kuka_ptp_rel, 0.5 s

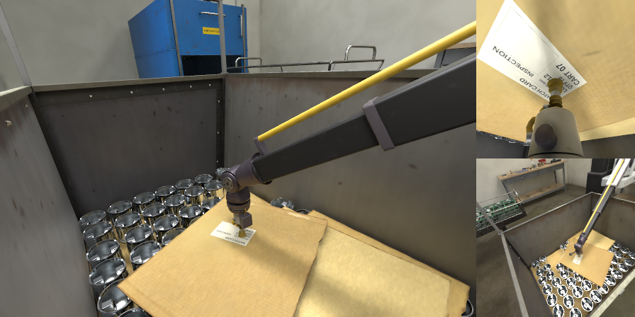R joints 75 59 251 241 1 -64 -160, 261 -784 305, 0 9 -100, -99 10 1, 0. Torso joints 506. Camera 585 -363 783, -56 -73 -38, -78 62 -4

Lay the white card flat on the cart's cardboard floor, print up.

PTP_REL {A1 1.57, A2 2.47, A3 -13.3, A4 -13.2, A5 -0.33, A6 0.77, A7 0.04}
